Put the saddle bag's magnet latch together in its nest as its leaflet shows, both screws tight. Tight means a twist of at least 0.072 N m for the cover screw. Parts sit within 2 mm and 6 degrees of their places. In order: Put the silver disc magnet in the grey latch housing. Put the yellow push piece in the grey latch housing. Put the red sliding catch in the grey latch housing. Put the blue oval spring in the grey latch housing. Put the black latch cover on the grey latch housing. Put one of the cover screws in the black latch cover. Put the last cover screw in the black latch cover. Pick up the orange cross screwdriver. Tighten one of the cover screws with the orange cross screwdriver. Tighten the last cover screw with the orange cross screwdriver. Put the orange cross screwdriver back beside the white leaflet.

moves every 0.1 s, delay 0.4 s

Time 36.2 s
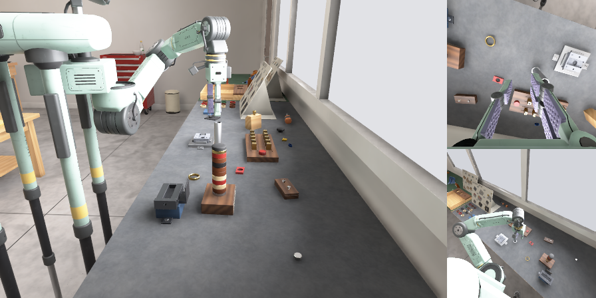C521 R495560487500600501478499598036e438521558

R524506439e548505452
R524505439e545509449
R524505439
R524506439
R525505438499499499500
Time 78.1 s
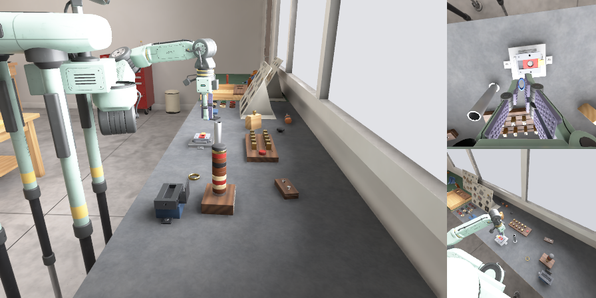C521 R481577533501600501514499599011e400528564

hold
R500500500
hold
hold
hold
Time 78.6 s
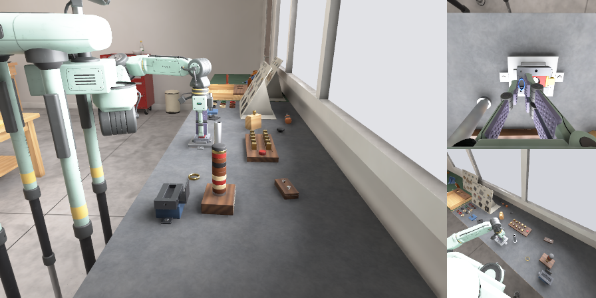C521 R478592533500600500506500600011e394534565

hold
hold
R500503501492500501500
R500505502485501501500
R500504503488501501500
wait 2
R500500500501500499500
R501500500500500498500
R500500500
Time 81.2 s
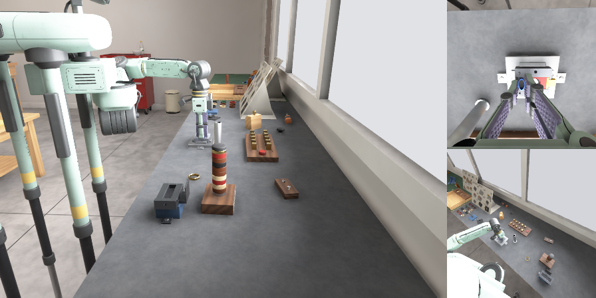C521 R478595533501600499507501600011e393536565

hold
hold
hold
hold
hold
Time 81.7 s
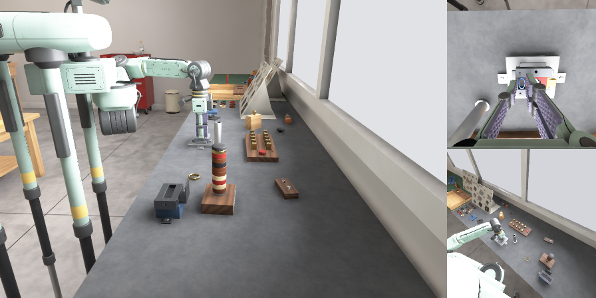C521 R478594533501600500507500600020e393536565

R500485504500499500532
R501472510500498500500
R503472528500495500500e494491495
R504479547500490500500e492494495
R505488558500484500500e494498497
R505496561500480500500e498500499
R505500560500478501500e503500501
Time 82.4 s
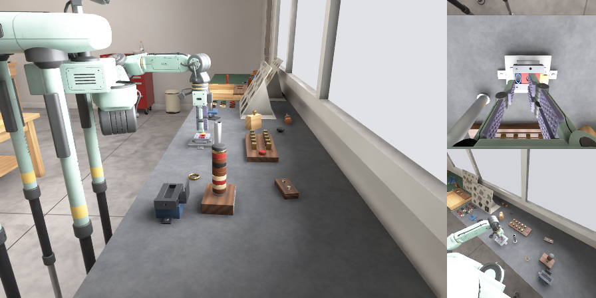C521 R478587536501600500505500600028e392534564

R505500561501477501500e507499502
R505500563501477500500e511499503
R505501563501478500500e514501504
R505501563501477500500e518502505
R506501561501478500500e522501505
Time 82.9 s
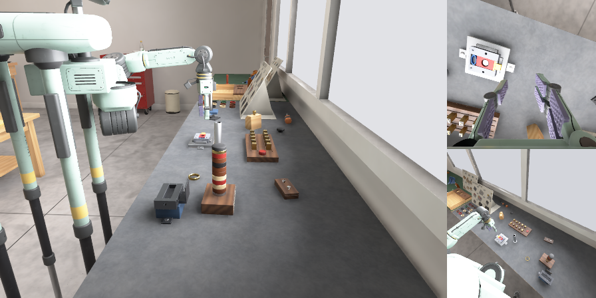C521 R481582567501600499472502596052e390533563

R506500562502477500500e528502506
R506500562502477501500e532504505
R506501562501478500500e538505505
R506502560502479500500
R505505554502483500500
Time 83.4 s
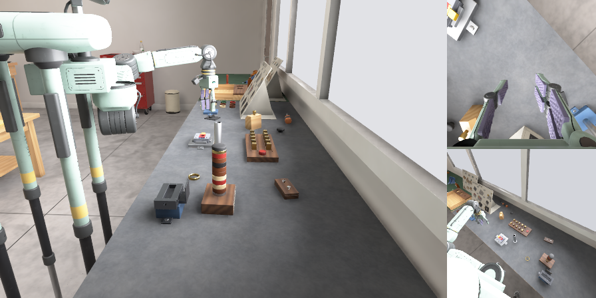C521 R483582601501600498436502577052e399534566

R505508547502488500500
R504513538502492500500
R503520524502495501500
R502521512
R501512505
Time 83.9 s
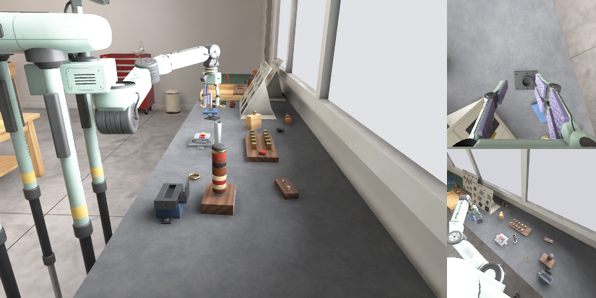C521 R485584631500600498413501549052e421538569

hold
hold
hold
hold
hold
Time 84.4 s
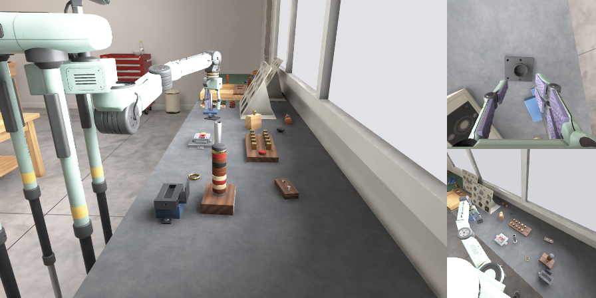C521 R486591640500600500410500544052e434545568

hold
R499511494500500500491
R497521487e468503505
R496525488e472504505
R497520493
R499512497499500499500
R500504500
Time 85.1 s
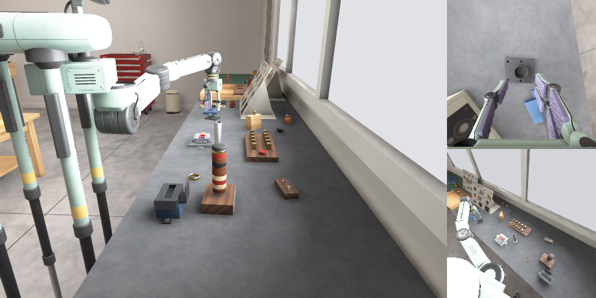C521 R486594639499600500410499544050e431545569

hold
hold
R500500500500500500484
hold
hold
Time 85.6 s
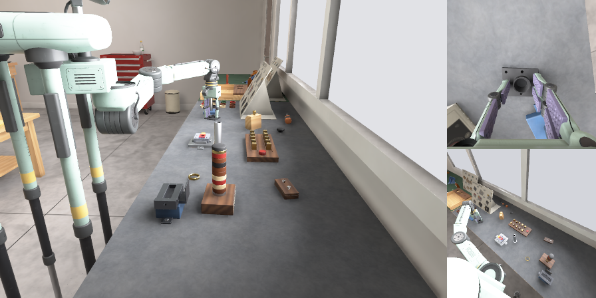C521 R485601636500600500410500544043e423547571

hold
hold
hold
R500500500500500500495
hold
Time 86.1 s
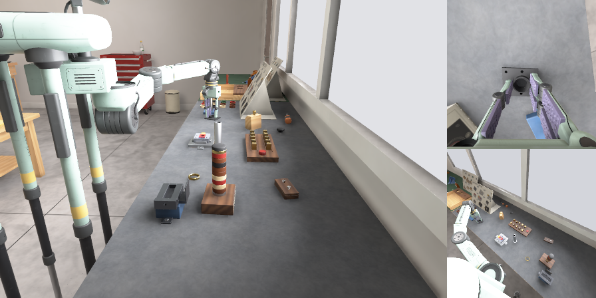C521 R485601636500600500410500544032e423547571

hold
R500485499
R499469496500501500500
R498460483500505500500
R497462468500510500500e476476496
R497472454500516501500e465477494
R496486445499520501500e462484494
R496496440499522500500e462491495
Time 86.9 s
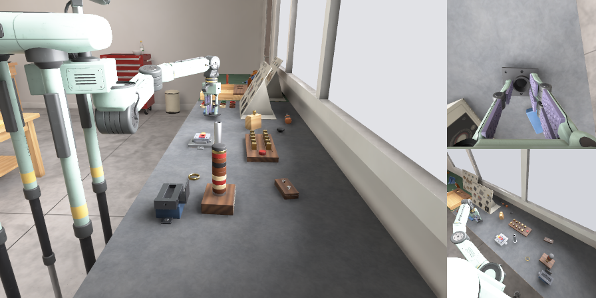C521 R485594635501600500410500544031e423544570

R495500440498522500500e466495494
R495500440498522500500e473497495
R495500439498523501500e477497495
R496501439498523501500e481498495
R496501440499522500500e485499496
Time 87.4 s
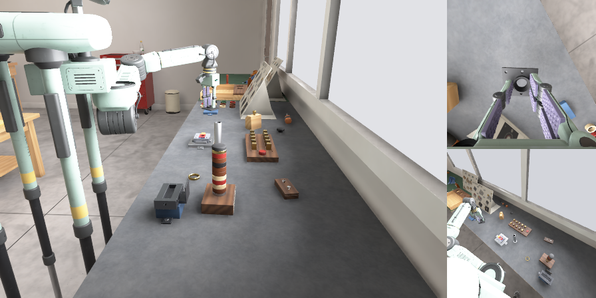C521 R484582611500600502427499568031e405534567

R496501439499522500500e487501497
R496500440498522500500e492501498
R495502439498523501500e496501499
R495503439499521501500e500502501
R496509444499517500500e503503502
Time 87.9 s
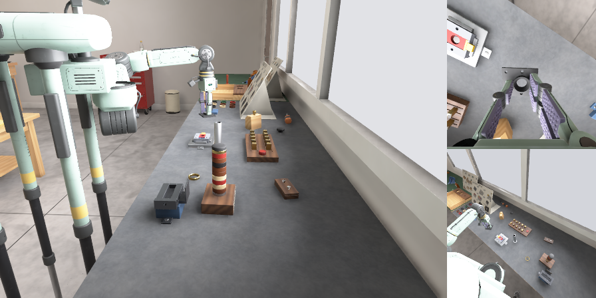C521 R481582579500600502461499592031e393532564

R497515454499512500500e505504503
R499519471e505506504
R500520487499502500500e503506503
R500513497
hold
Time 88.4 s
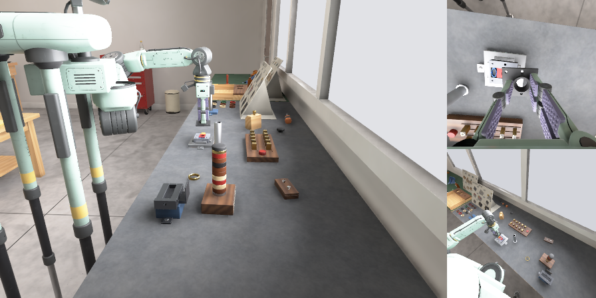C521 R479584548500600501497499600031e391533563

hold
hold
hold
hold
hold
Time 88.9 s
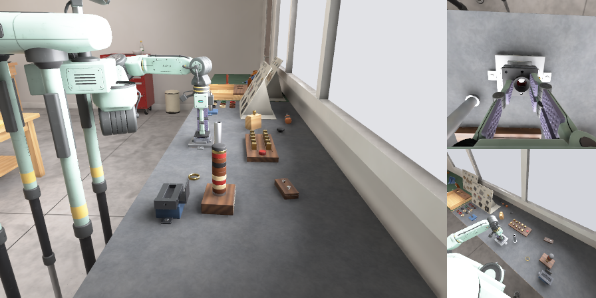C521 R479591540500600500502500600031e392535564

R500500500499501500500
R500501500
R499502500500501501500
R499504500
R500505500
R500505500
hold
R500500500
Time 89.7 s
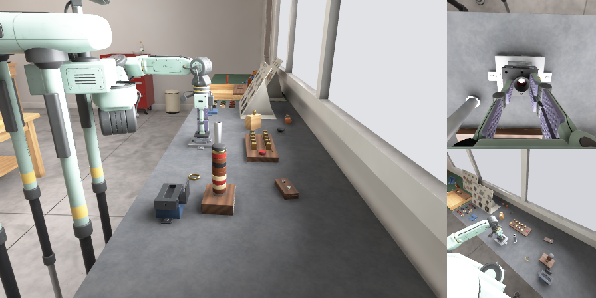C521 R479592540500600500504500600031e392535565

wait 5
R500500500500500500515
R500500500500500500509
hold
hold
hold
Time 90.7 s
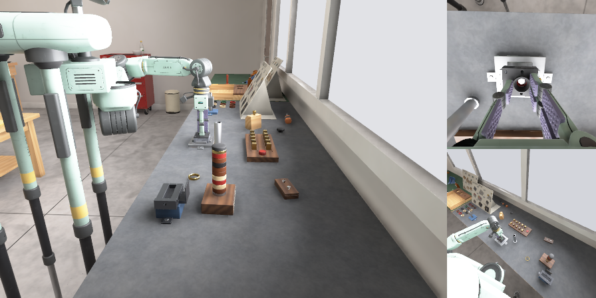C521 R479593540499600500504500600031e392536565

hold
R499486495500500500484
R497473488500501500500
R491473470500503500500e499484494
R486482453500505500500e501485495
R483491444500507500500e509494500
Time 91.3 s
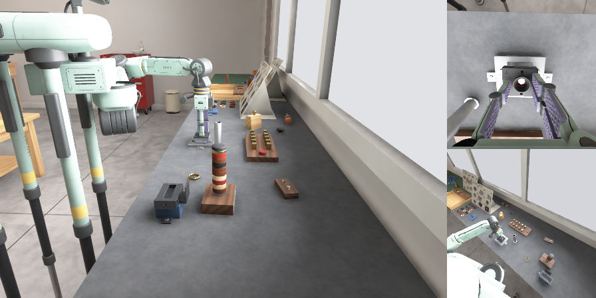C521 R478593540499600500504500600039e392536565

R482496440499509500500e519504506
R484500441499510500500e528500505
R488500440499510501500e542497506
R498500439499510501500e565498505
R511500442498510501500e580498499
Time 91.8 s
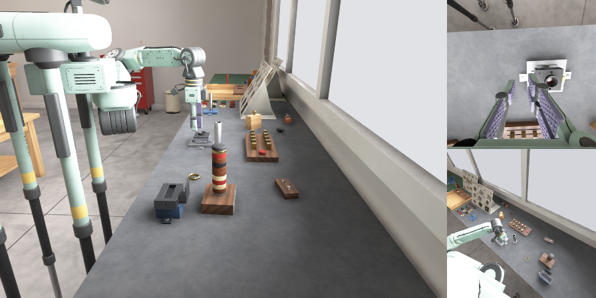C521 R472582518500600501512499599024e394530563

R526500447498511500500e589501490
R538499453499510500500e592510483
R546500458499510500500e584514477
R550500462499510500500
R552500464499511499500
